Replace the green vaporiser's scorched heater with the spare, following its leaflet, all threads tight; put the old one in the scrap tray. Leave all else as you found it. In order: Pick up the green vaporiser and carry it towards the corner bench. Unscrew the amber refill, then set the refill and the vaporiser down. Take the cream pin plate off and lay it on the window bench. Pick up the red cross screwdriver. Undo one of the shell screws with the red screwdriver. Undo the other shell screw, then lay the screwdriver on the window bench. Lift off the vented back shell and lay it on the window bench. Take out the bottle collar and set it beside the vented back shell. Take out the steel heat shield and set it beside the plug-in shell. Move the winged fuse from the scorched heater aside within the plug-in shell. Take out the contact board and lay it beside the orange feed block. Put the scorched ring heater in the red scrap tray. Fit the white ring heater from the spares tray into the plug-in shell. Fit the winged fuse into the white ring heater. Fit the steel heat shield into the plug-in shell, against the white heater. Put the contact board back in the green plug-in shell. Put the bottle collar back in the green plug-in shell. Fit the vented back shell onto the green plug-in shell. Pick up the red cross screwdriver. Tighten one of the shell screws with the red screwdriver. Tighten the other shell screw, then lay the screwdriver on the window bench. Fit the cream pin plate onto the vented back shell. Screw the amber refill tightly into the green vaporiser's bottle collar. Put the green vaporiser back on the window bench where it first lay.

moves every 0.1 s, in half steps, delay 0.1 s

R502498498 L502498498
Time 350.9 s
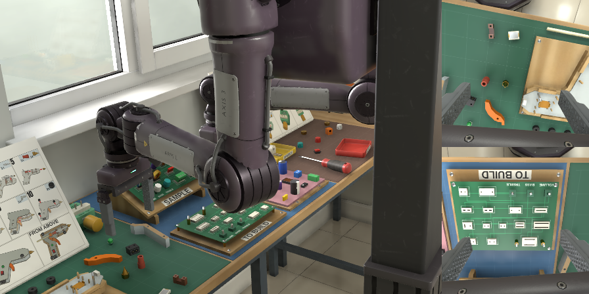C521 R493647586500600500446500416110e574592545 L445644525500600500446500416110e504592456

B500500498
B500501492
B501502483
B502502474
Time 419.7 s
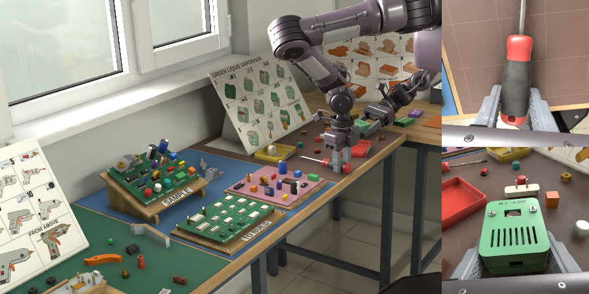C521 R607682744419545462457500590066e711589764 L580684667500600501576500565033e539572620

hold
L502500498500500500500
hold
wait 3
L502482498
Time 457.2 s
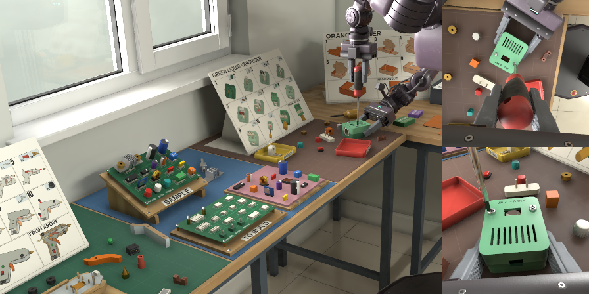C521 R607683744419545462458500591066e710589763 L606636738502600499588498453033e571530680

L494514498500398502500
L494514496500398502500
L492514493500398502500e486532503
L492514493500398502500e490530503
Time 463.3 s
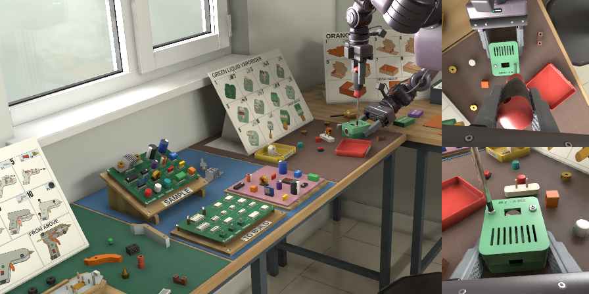C521 R607683744419545462458500591066e710589763 L606636737501600499537499407033e579522680

L494510498500390500500
L494510498500390500500
L494510496500392502500
L496508498500390502500
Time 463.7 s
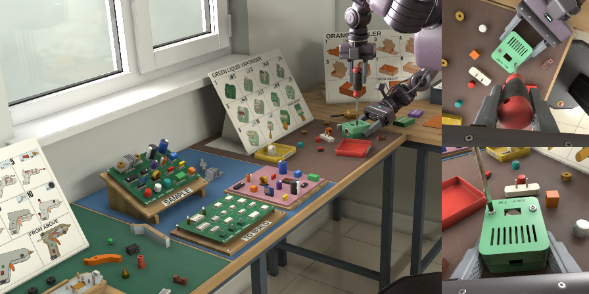C521 R607683744419545462458500591066e710589763 L606636738501600500593499464033e572530680

L496508496500390500500
L494508496500390500500e484532501
L494508496500390500500
L496508494500390500500
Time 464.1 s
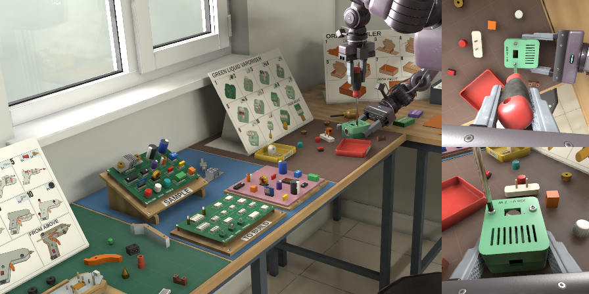C521 R607683744419545462458500591066e711589763 L605636738501600500584499554033e567538680

L496508494500390500500
L498508494498392500500e494520502
L498508494498392500500e502508504
L500508494500390502500e502500502
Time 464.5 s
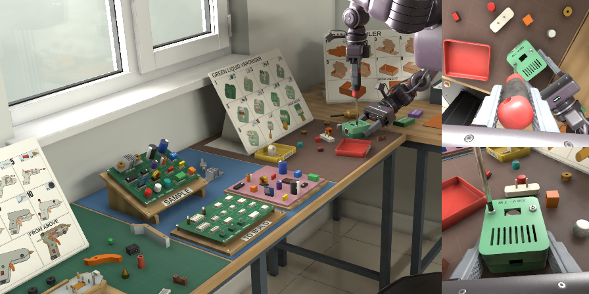C521 R607683744419545462457500591066e711589763 L604636737501600499516500599033e565542679

L501508492500390502500e500506502
L500508494500390500500e498506500
L500508494500390500500e496510500
L500508494500390500500e500506502
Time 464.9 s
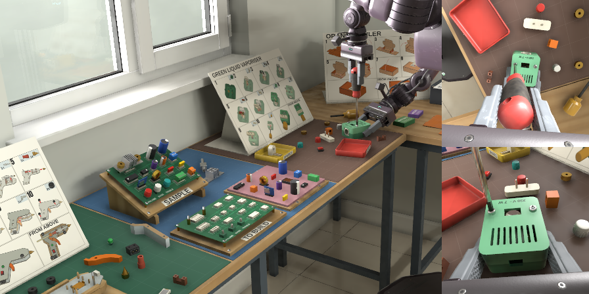C521 R607683744419545462457500591066e710589763 L605636736501600499438501578033e564542679

L500508494500390500500e500506502
L502508496500392502500e502502502
L502508496500392502500e500512504
L502508496500398502500e496524504
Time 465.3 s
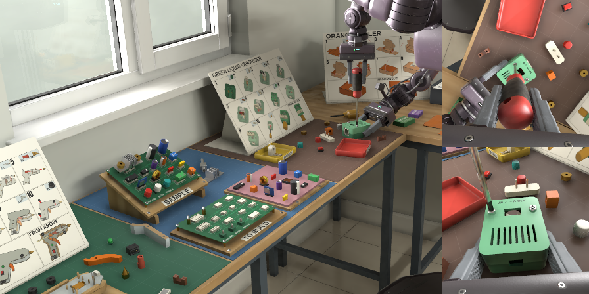C521 R607683744419545462458500591066e710589763 L605636736501600499400501507033e564542679

L498508498500436500500e496520502
hold
L498508496
L500508496502498502500
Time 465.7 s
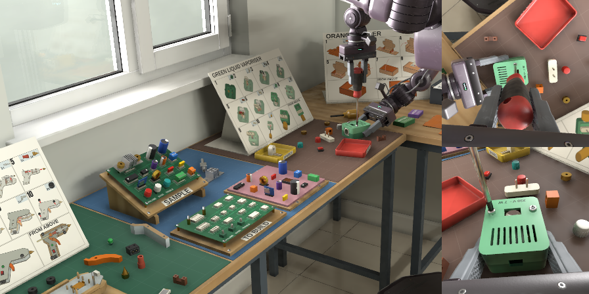C521 R607683744419545462458500591066e711589763 L605636736502600499402501479033e563544679

hold
hold
L498500498
L498492498500508500500e508480501
L496492498502546500500e516462501
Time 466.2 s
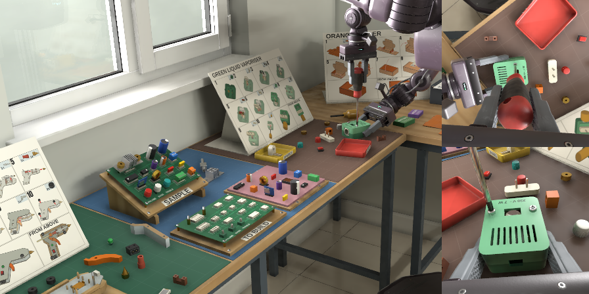C521 R607683744419545462457501591066e711589763 L605636736501600499402501479033e564542679

L498494496502588502500e516462501
L498496496502604500500
L496496498502606500500
L496498500502608500500
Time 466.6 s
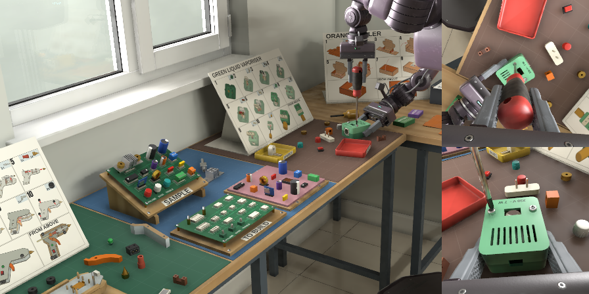C521 R608683744419545462457501590066e711589763 L605635736501600500410501543033e567535679

L498498500500608500500
L498498500500608500500
L498498500502608500500e522472502
L500498500502606500500
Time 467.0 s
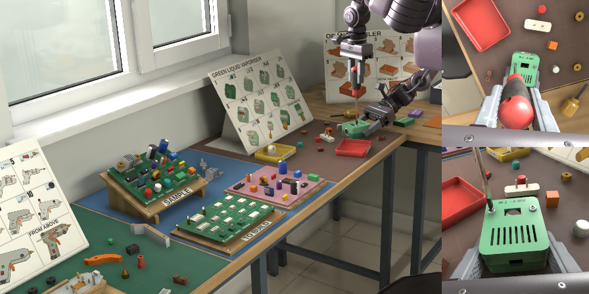C521 R607683744419545462457501590066e711589763 L604635737501600499471501596033e571529679

L500498500502608500500
L500498500500608500500e530472504
L500498500500606500500
L502498500502606498500e532474504
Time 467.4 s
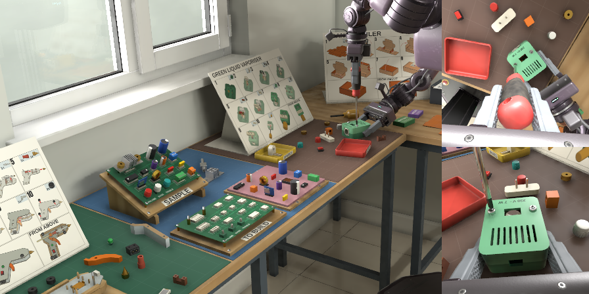C521 R607683744419545462457501590066e711589763 L604635737500600499551500586033e577523679

L502498500502608498500
L502498498502608500500e512496503
L502498496502608500500e498510504
L500498498500608500500
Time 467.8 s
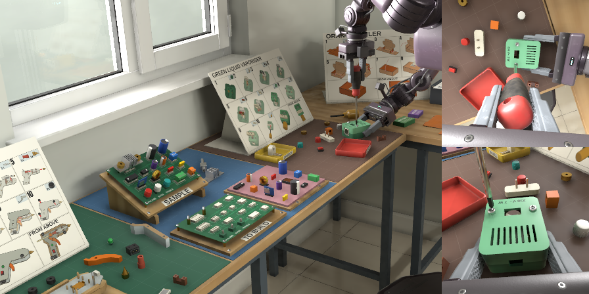C521 R607683744419545462457501590066e711589763 L605635738500600500595500530033e580520679

L502498498500608498500e508500505
L504498496502606498500e496508504
L502498494502606500500e500504502
L500498494502608500500e504500502
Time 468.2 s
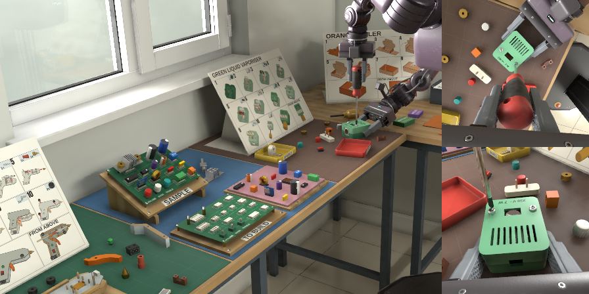C521 R607683744419545462457501590066e711589763 L605635738501600500581499441033e581520679

L502498494500608500500e500504504
L500498494500608500500e498506504
L500500494500600500500e504500502
L500498494500562500500
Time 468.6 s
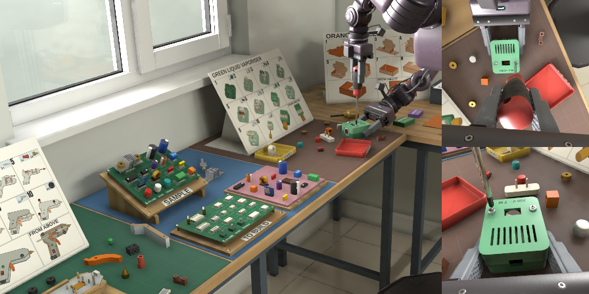C521 R607683744419545462457501590066e711589763 L606635737501600500511499401033e581519679

L500498496500522500500
hold
hold
L502498496
L504500496
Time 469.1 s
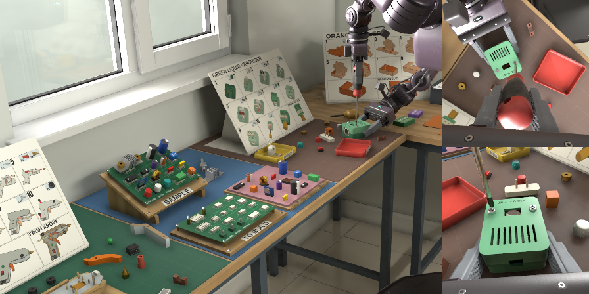C521 R607683744419545462457501590066e711589763 L606635737501600499493499400033e582519679

L502502496
L500504496
L500508496
L500512498502492498500
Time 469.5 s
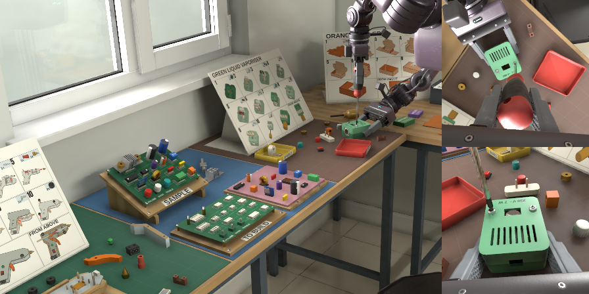C521 R607683744419545462457500591066e710589763 L606635737500600499493499400033e582519680

L500512498500454498500
L500512500500414500500
L498512500502394500500
L496512498502390498500
